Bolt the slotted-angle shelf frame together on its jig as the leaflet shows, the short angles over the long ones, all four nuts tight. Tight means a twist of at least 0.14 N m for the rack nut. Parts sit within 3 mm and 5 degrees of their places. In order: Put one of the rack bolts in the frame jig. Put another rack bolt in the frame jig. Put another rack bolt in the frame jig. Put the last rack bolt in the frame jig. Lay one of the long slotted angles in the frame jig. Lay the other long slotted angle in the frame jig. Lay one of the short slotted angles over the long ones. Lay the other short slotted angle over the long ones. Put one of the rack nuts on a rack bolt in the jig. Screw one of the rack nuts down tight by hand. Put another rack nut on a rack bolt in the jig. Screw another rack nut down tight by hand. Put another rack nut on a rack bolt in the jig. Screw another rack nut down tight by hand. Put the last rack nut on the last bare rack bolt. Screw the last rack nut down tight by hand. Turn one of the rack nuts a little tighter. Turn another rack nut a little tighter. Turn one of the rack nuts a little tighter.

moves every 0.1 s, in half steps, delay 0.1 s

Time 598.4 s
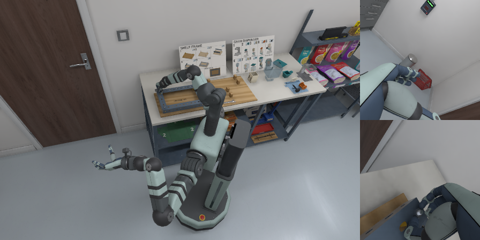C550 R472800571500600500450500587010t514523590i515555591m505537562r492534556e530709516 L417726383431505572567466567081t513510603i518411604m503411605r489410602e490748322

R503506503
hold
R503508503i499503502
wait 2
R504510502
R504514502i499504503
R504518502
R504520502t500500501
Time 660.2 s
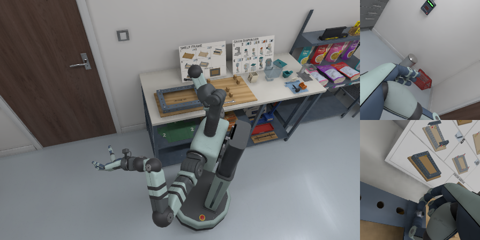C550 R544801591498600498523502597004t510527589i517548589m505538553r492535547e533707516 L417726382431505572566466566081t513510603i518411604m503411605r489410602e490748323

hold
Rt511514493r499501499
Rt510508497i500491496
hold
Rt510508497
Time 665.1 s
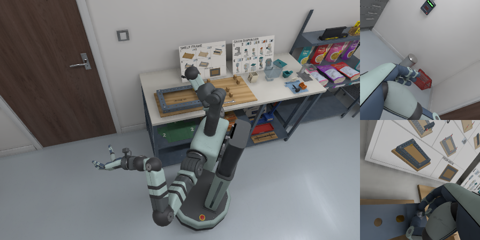C550 R544801591498600498551503586005t512526589i516550588m506536560r492534553e528709514 L417726383431505572566466567081t513510603i518411604m503411605r489410602e490748322

R504496505t503497501i499508504m500500502
R505496503t503496501i498509504
R504498502t502497501i499504501m500500502
Rt500499500
hold
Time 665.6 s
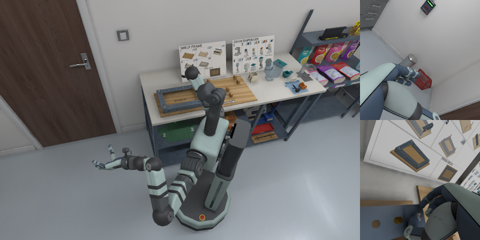C550 R544800592498600498551502586012t516522591i514557592m506536562r492534555e528709514 L417726383431505572567466567081t513510603i518411604m503411605r489410602e490748322

Rt499499500i500501500
R503486500t499499500
R503466500
R500454497500492500500
R499454493500482500500
R498468488500470500500
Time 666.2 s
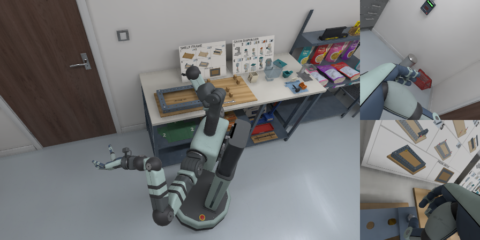C550 R544794592498600498550503587013t514522590i514558592m506536563r492534555e530706511 L417726383431505572566466567081t513510603i518411604m503411605r489410602e490748322

R495488485498458501500
R494498484498448501500
R496500483501444502500
R496502480501444502500
R495502478500444500500e534486506
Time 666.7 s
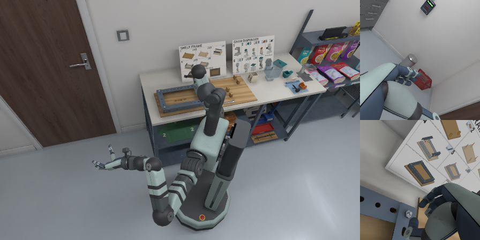C550 R543790588499600498512502599013t514522590i514558592m506536563r492534555e538700507 L417726383431505572567466567081t513510603i518411604m503411605r489410602e490748322

R495500478500442500500e521494509
R494500481500442500500e509502513
R494500481501442502500e517502520
R495500478501442502500e518504524
R495500478498442501500e521504527
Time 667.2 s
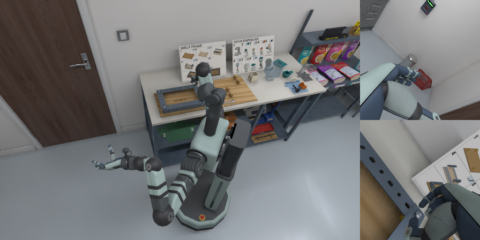C550 R541790582500600499460501591013t514522590i514558592m506536563r492534555e544698510 L417726383431505572566466567081t513510603i518411604m503411605r489410602e490748322

R496500480500442500500e514510532
R494500481501442502500e517512533
R494500481500442503500e524508532
R494500481498444501500e527508529
R497500481500448500500e510514531
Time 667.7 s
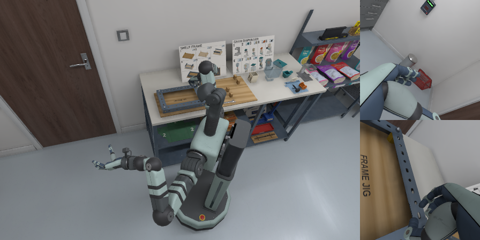C550 R538790576500600499415500553013t514522590i514558592m506536563r492534555e550701519 L417726383431505572567466567081t513510603i518411604m503411605r489410602e490748322

R497500484501458502500e501516526
R497500487500468500500e503510519
R499500493498482501500e506506510
hold
R502498499500498500500
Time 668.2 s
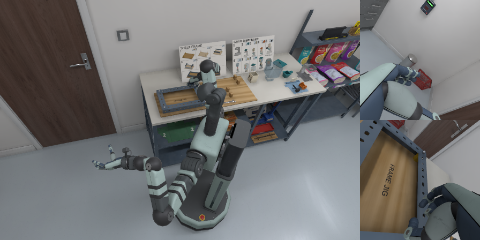C550 R537790573500600500403500526013t514522590i514558592m506536563r492534555e551703523 L417726383431505572567466567081t513510603i518411604m503411605r489410602e490748322

R502498499
hold
B502503495
B507510484
B514519470
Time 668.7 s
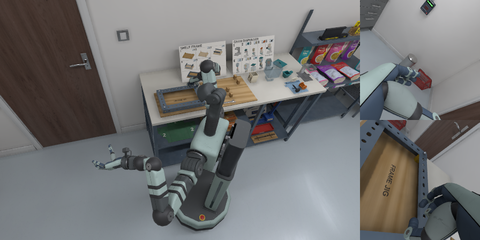C550 R538790573500600500403500526013t514522590i514558592m506536563r492534555e551703523 L417726384431505572567466566081t513510603i518411604m503411605r489410602e489748322

B520528457
B526535445
B531540436
B534543430
B535545426
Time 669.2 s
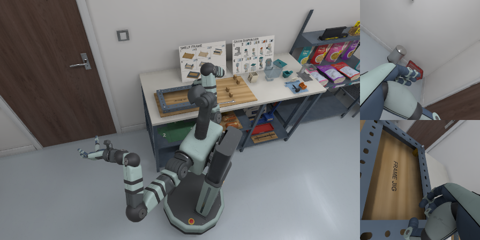C550 R546790566500600500409500542013t514522590i514558592m506536563r492534555e550703515 L394726400444505583577466554081t513510603i518411604m503411605r489410602e455748328

B535545426
B534543430
B531540435
B526534444
B521528454
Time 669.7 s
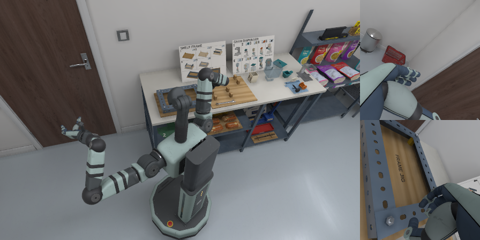C550 R555790554500600500423500564013t514522590i514558592m506536563r492534555e547703502 L366726433468505595588466532081t513510603i518411604m503411605r489410602e406748347

B515520468
B509511482
hold
hold
hold
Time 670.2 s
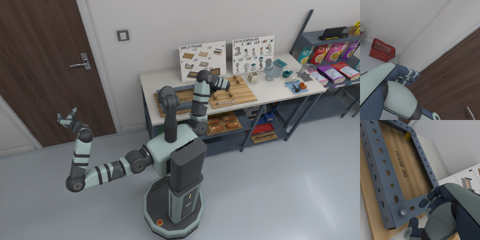C550 R559790548500600500431500572013t514522590i514558592m506536563r492534555e545703498 L357726449478505597591466522081t513510603i518411604m503411605r489410602e388748359

hold
hold
hold
hold
hold
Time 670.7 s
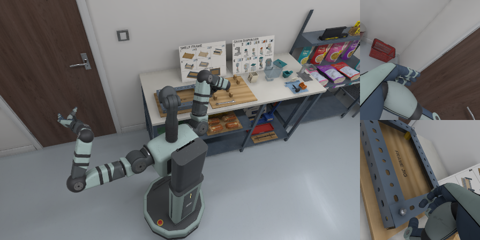C550 R559790548500600500430500572013t514522590i514558592m506536563r492534555e545703498 L358726448478505597591466522081t513510603i518411604m503411605r489410602e388748359

R496512499i500499500
R489524501
R487532500500498500500
R489534501
R496532499
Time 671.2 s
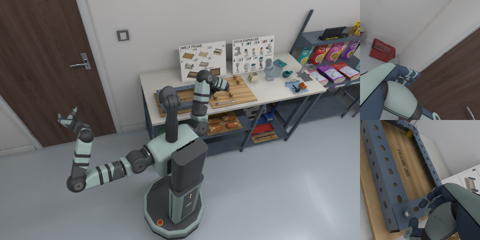C550 R557795549500600500430500571012t514522590i514557592m506536563r492534555e544704501 L358726448478505597591466522081t513510603i518411604m503411605r489410602e388748359

R501524498
R501514498
R501504498
hold
hold
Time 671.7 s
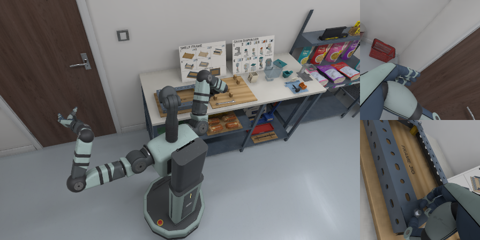C550 R556800549500600500430500571012t514522590i514557592m506536563r492534555e545707503 L358726448478505597591466522081t513510603i518411604m503411605r489410602e388748358

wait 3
R500498500
hold
R501498498
hold
hold
R501500498502486501500t500501500i500499500
R501502498502476501500t500504499i501496499m500500499r500500499
R503504499500482500500t500501500i500499500m500501500r500501500
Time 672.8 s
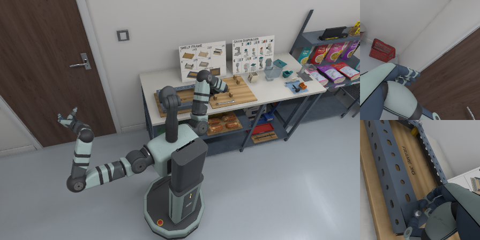C550 R556800549500600500425500567012t514522590i514556592m506536563r492534555e546708504 L358726448478505597591466522081t513510603i518411604m503411605r489410602e388748359

R503504499t500504499i500496499m500500499r500500499
R501504498t500499501i500501501m499500500r500500501
R501506498i500502501
Rm500500501
hold
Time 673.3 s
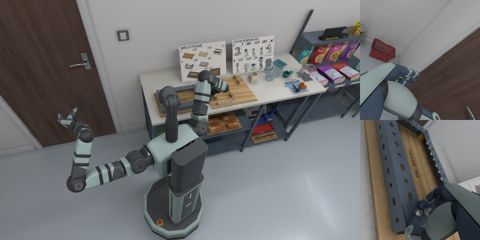C550 R556800549500600500422500562008t514524590i515553591m505536562r492534555e547708505 L358726448478505597591466522081t513510603i518411604m503411605r489410602e388748359

Ri499503502
Rt500498501i499504502
Rt500500501i499501502
R503508499500502500500t500504501i500497502
R503508499500504500500i500497501
R503510497498506499500t500499500i500496501
R503510499498506499500i500496501
R501510498498506499500
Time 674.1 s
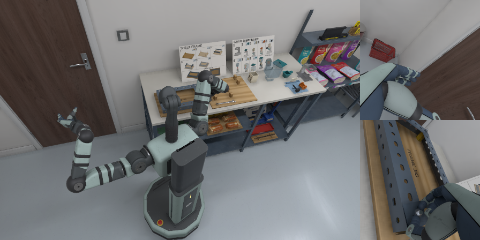C550 R556800548500600500423500564005t514526590i515551591m505536563r492534556e547708504 L358726448478505597591466522081t513510603i518411604m503411605r489410602e388748359

R503510497500506500500i500497501
Ri500497502
R505512497498502499500
Ri500497501
R505512497498502499500t501504499i500499499m500500499r500500499
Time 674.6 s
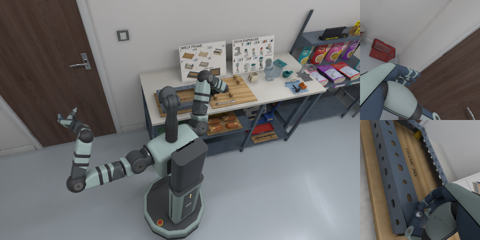C550 R556800549500600501425499566006t514524590i516547591m505536563r492534556e546708504 L358726448478505597591466522081t513510603i518411604m503411605r489410602e388748358

R506512496498508499500t502510496i502493496m500500498r500500498
R506512496498516499500t502516493i502488492m500500497r500500497
R503512497498526499500t503516493i503486492
R501510496498534499500t502515493i502485492m500500497r500500498
R503510497498538499500m500500497r500500498
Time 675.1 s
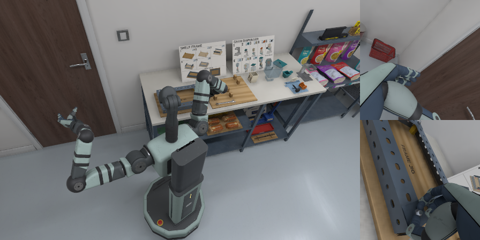C550 R556801549500600500433500574003t514526589i517548590m505536560r492534553e544707503 L358726448478505597591466522081t513510603i518411604m503411605r489410602e388748359

R505512497499538497500i503485491r500500498
R505512497501540498500m500500497r500500498
R505512497500540500500
R503512497498538499500m500500497r500500498
R503514497498540499500
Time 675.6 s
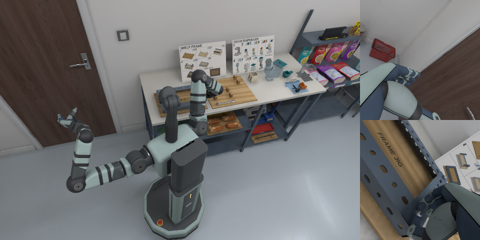C550 R556800548500600501461499592003t512526590i516548591m506536556r492534551e536704501 L358726448478505597591466522081t513510603i518411604m503411605r489410602e388748359

R503512497498540499500
R503512497498540499500t505515492m500501499r500501498
R503514497498538499500
R505514497498538499500
R505514497498540499500
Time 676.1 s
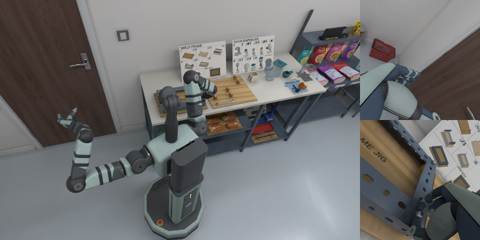C550 R556800548500600501498499600004t510526590i516548591m506537553r492535548e521705498 L358726448478505597591466522081t513510603i518411604m503411605r489410602e388748359

R503512497498540499500t507516492m500501499r500501499
R503514497498532499500
R506514496497524501500
R506514496499514502500
hold
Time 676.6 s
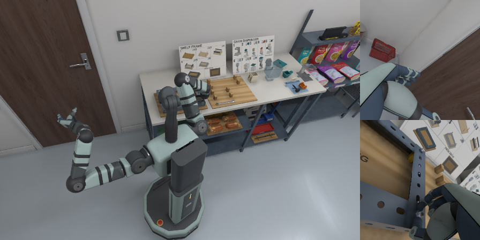C550 R556800548500600501523499597004t509526590i516548591m506538553r492536547e512707497 L357726448478505597591466522081t513510603i518411604m503411605r489410602e388748359

hold
R504504499t507512495i502488494
R505508497t503504498i501496498
R506508496t500499500i501500500
R506506496i500501500
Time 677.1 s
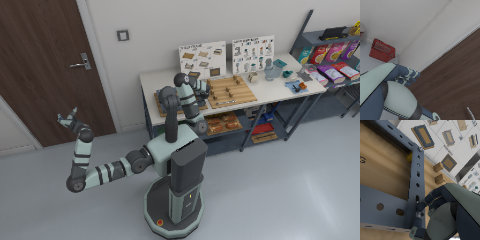C550 R556800548500600501524499597004t509526590i515548591m506538553r492536547e511707496 L358726448478505597591466522081t513510603i518411604m503411605r489410602e388748359

R503506497498502499500t500498500i500501500
R503504497i499502500
Rt500496500i499504500
Rt501494501i498508501m500499503r500499502
R505500497t503493501i498510501m500498506r500499504
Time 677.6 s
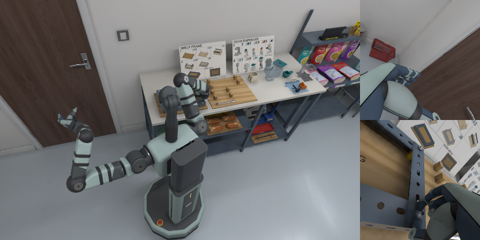C550 R556801548500600500525500597007t509524589i516550590m506538553r492536547e511708496 L358726448478505597591466522081t513510603i518411604m503411605r489410602e388748359

R504496499t505494501i498509502m500498506r500500505
Rt505497501i498507502m500499506r500499505
Rt503503500i500500501m500500505r500499505
Rt501505499i501495499m500501503r500499503
Rt500512496i502488495m500501499r500500499
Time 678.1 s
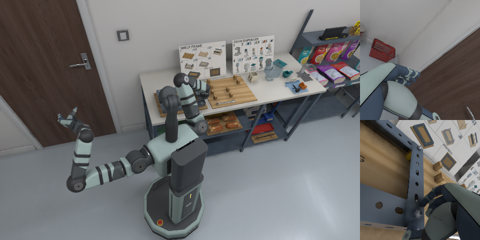C550 R556800548500600500525500597016t514519591i514560592m506536561r492534554e511707496 L358726448478505597591466522081t513510603i518411604m503411605r489410602e388748359

Rt501517494i503483492m500500497
Rt501513496i502488495
R502500501500496500500t500494502i499504503m500500502r500500503
R504500501500486500500t500497501i500501502m500500502r500500502
R504500501499474502500t500499500i500499500m500500499r500500499
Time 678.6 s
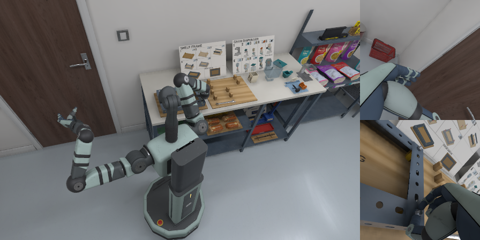C550 R556800548501600500523500597006t514525589i515551590m506536560r492534554e513707496 L358726448478505597591466522081t513510603i518411604m503411605r489410602e388748359

R504498501501464503500t500499501i499504501m500500502r500500501
R503498499501462503500i499504501
R503500499500474500500m500500502
R502500501500488500500
hold
